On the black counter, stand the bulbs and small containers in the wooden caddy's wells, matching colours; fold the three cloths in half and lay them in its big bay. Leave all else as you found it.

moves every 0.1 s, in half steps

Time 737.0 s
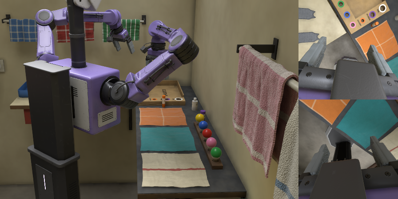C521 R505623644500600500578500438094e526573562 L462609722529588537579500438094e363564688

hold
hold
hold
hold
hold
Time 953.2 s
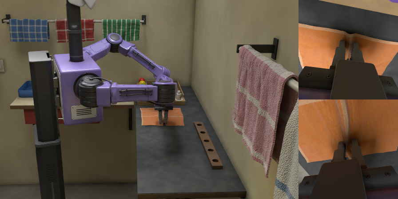C521 R514692663500600500600500504018e511621580 L512692709500600500600500503017e444601740

hold
R503506500498502499493 L500508500500498500495
hold
hold
R500508500500500500500 L500506500
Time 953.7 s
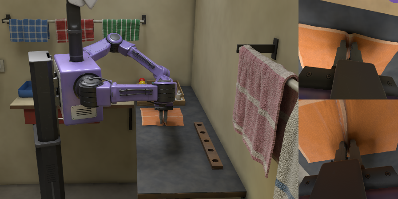C521 R514692663500600500600500504011e511621581 L512692709500600500600500504012e444601740

R500506500500500500496 L500506500499500502495
hold
R503508500500500500497 L500508500499500502497
hold
R503506500500500500497 L499506502500500500500
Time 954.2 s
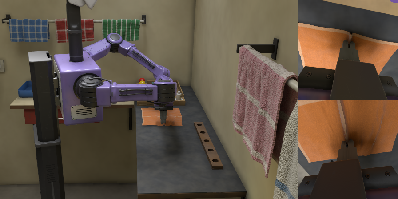C521 R514692663501600500600499504003e511621581 L512692709500600500600500504002e444601740

hold
L499508502500500500497
hold
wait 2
R503498500 L499500502
R503490500 L499490502
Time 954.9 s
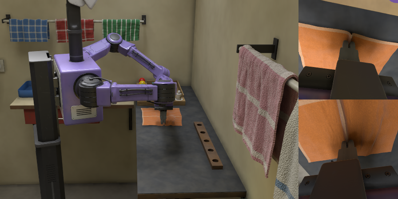C521 R514692663500600500600500504002e511621581 L512692709501600500600499504002e444601740

R503476500 L500476500
R500460500 L500460500
R498450499 L500450500
R498448499e500474497 L500448500
R500448500e499476494 L500448500
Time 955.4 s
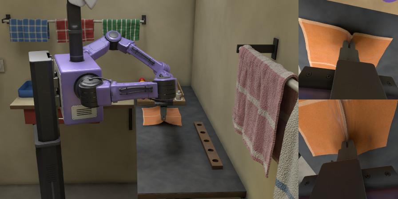C521 R514685663501600500600499504002e511616580 L512686709500600500600500504002e442597740

R500450500e499478494 L502448501
R500448500 L500448500e485482504
R500446500 L500448500
R498448499 L497448500
R500448500 L500448500
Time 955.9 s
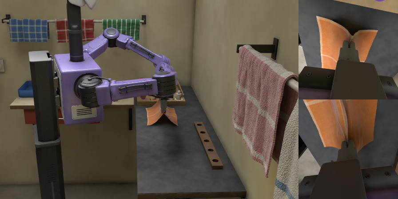C521 R514675663501600500600499504002e510611579 L512676709500600500600500504002e439593740

R501448498 L500448500
R501448498 L500448500
R500448500e496476499 L500448500e491484498
R500448500 L500448500
R500448500 L499448502
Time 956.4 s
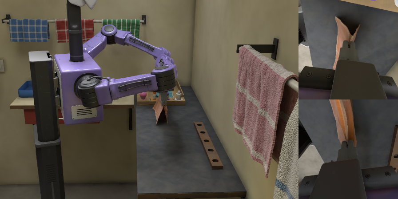C521 R514666662501600500600499504002e510606579 L512666709500600500600500504002e437589739

R500448500 L499448502
R498448499 L500448500
R498448499 L500448500
R498448499e494478501 L500448500
R500448500 L500448500e494486495
